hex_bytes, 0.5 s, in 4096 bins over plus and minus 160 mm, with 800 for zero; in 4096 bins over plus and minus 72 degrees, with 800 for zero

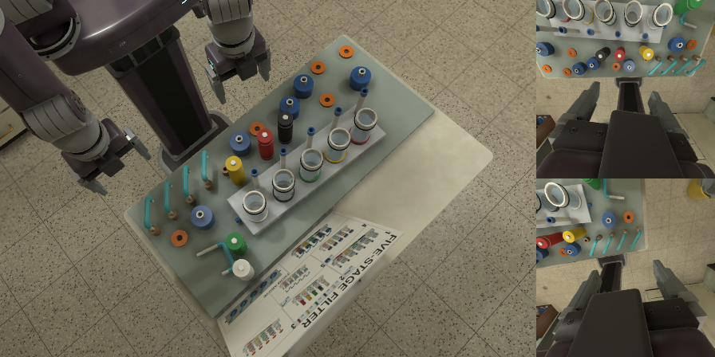R -307 661 249, 0 100 0, -74 0 -68, 94. L -77 637 418, 0 100 1, -86 0 -51, 88. Base. Camera 1854, -4 95 32, 100 4 0

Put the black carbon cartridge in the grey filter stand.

8098008028008008000007F24CAE287FF7FDAB04EF800800800
